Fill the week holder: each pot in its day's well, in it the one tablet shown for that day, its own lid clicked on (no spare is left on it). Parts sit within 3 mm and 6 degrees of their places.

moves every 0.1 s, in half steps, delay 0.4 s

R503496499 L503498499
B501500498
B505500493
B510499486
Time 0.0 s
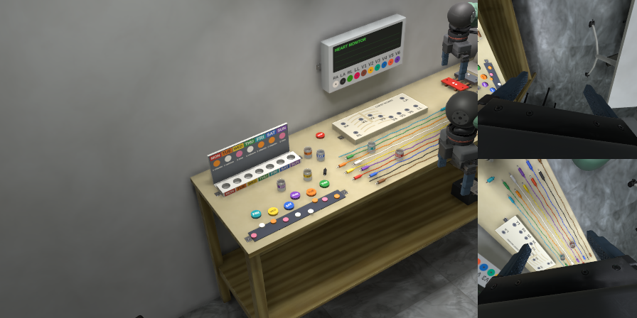C537 R669742664500600500518500402110e756735742 L616730503500600500518500402110e724695439

B514498479
L500500500 B518497472
B523497465
B528497460
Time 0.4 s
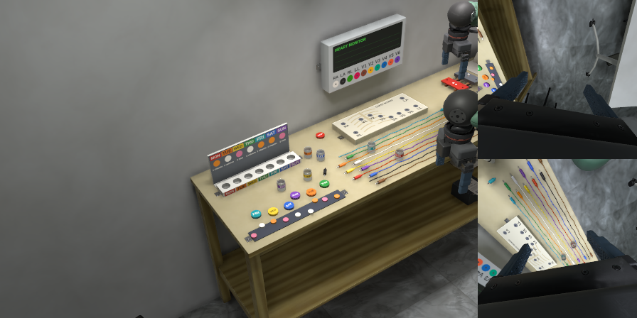C537 R670742666500600500517500401110e756735742 L614730506500600500517500401110e722695440

B531496455
B533495450
B535494447
B539494442
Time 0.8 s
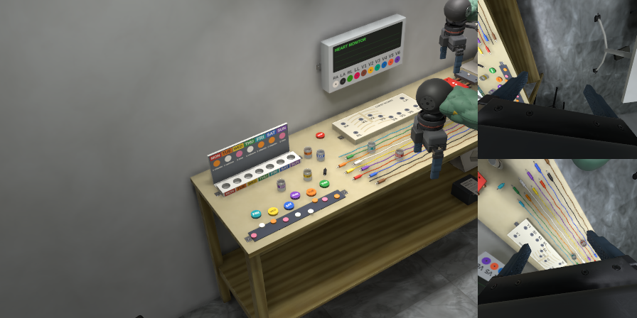C537 R671742679500600500508500400110e763735747 L601730524500600500508500400110e706695449

B540494439
B539494441
B540494441
B540494441
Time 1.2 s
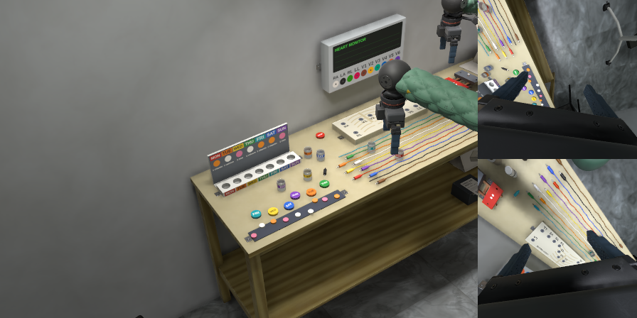C537 R676742699500600500493500400110e776735753 L584730557500600500493500400110e678695466

B538494441
B536494445
B535495448
B533495452
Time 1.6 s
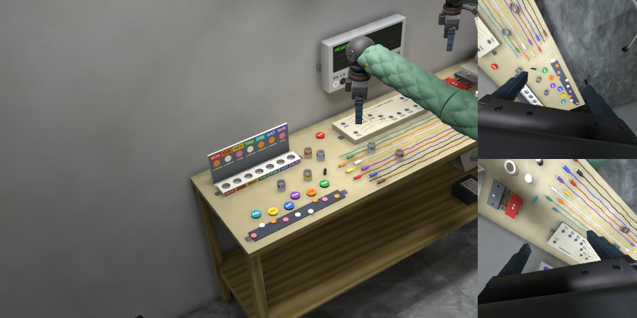C537 R684742723500600500476500403110e793735759 L570730598500600500476500403110e647695492

B529496457
B523497464
B519498470
B516498476
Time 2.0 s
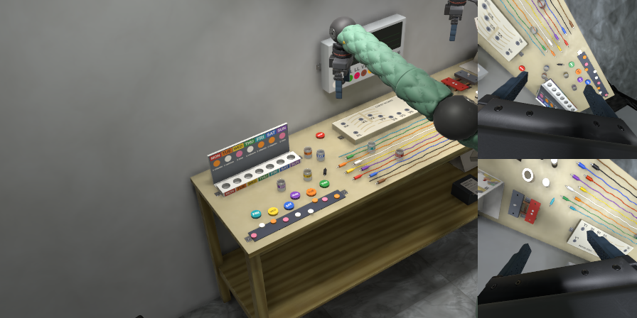C537 R697742743500600500461500408110e810735761 L564730638500600500461500408110e622694521

B511498484
R499498497 B506499491
B502501497
B502506498
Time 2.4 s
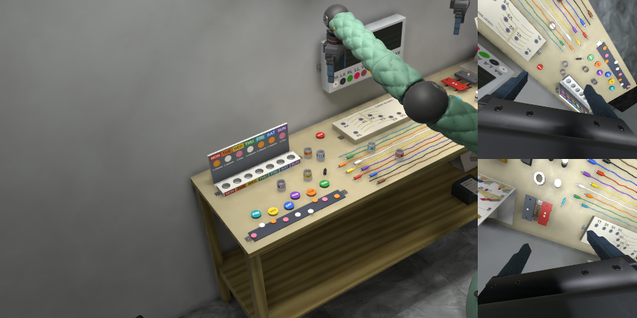C537 R706742754500600500452500412110e821735761 L563730663500600500452500412110e609694543

L500496494 B504512497
B507519495
B509526494
B511533492
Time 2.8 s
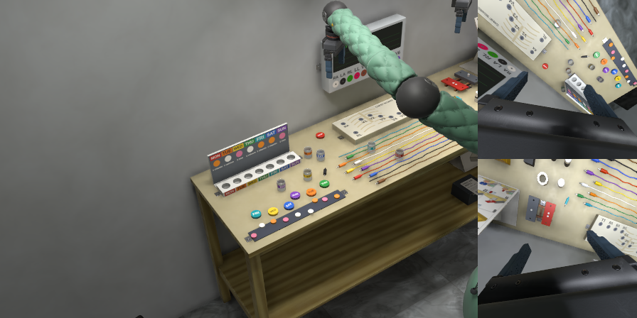C537 R708742757500600500450500413110e824735761 L563730669500600500450500413110e605695550

B513538491
B515543489
B517549487
B519553486
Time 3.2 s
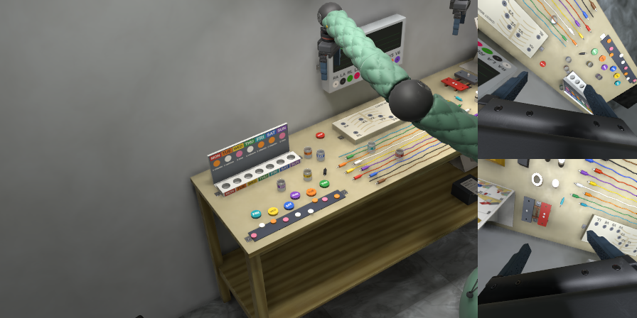C537 R702742750500600500448500414110e818734752 L556731665500600500448500414110e595695545

B521558485
B521561485
B523565483
B524568482
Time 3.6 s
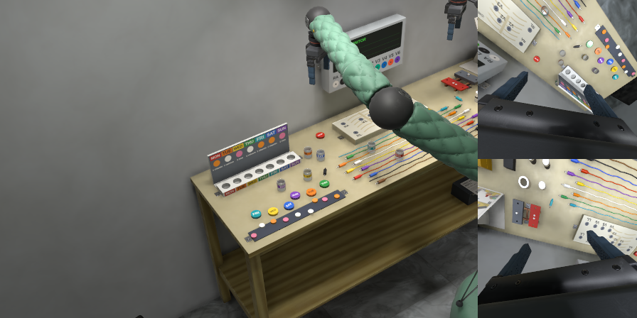C537 R693742739500600500445500416110e809735736 L544730659500600500445500416110e578695538

B525570482
B526572482
B526572481
B526572481
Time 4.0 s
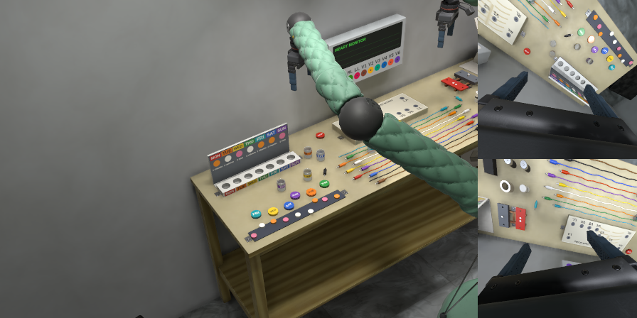C537 R681742725500600500442500419110e799735721 L528730652500600500442500419110e561695531

B526572482
B525570482
B524568482
B523566483
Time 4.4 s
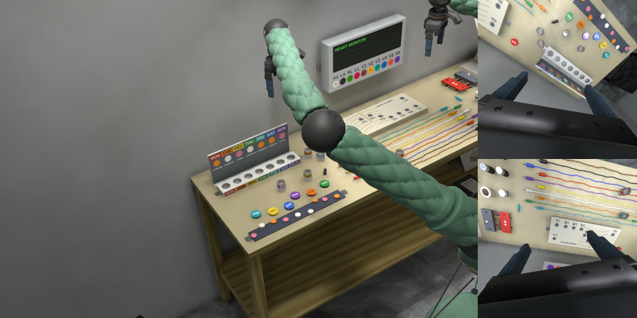C537 R665742709500600500438500422110e782735699 L508731644500600500438500422110e535695522

B522563484
B521558485
B520556485
B518550487
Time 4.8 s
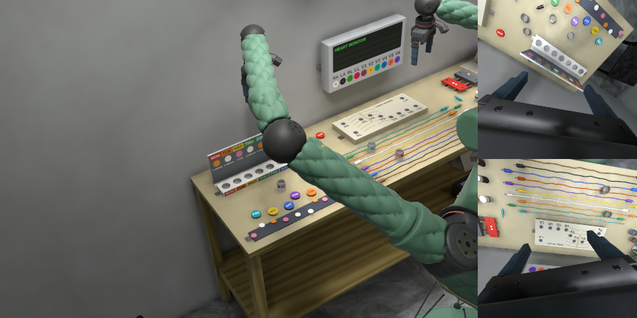C537 R648742694500600500434500425110e765735677 L489730638500600500434500425110e509695514

B516545489
B514540490
B512534491
B510528493
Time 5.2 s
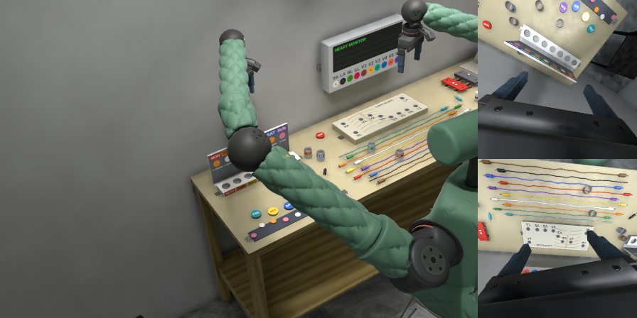C537 R633742683500600500430500428110e749735660 L472731633500600500430500428110e486695508

B507521495
B505514496
B503508497
hold
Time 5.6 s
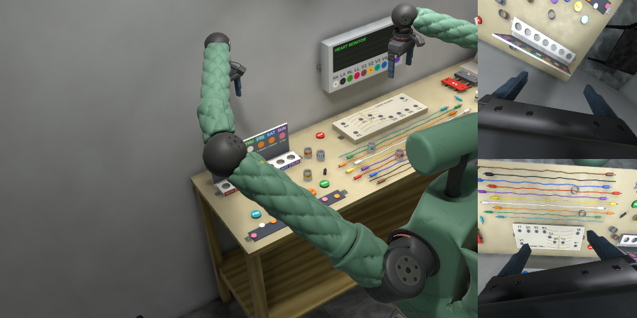C537 R623742675500600500428500430110e736736647 L459730630500600500428500430110e467694504

hold
hold
hold
hold
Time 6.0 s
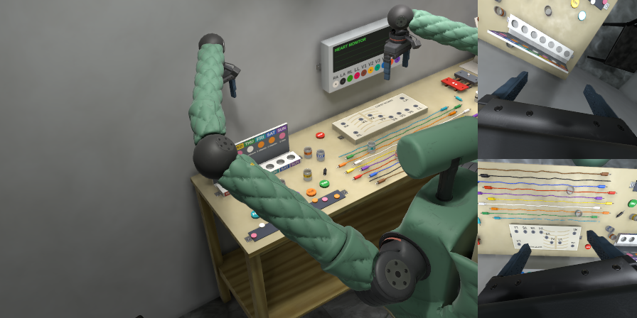C537 R620742673500600500428500431110e733736644 L457730630500600500428500431110e464694504

L513506510500502500460
L532516528500504500460
R503498499 L551530549500506500460e519516564
L562538560500508500460e526518573
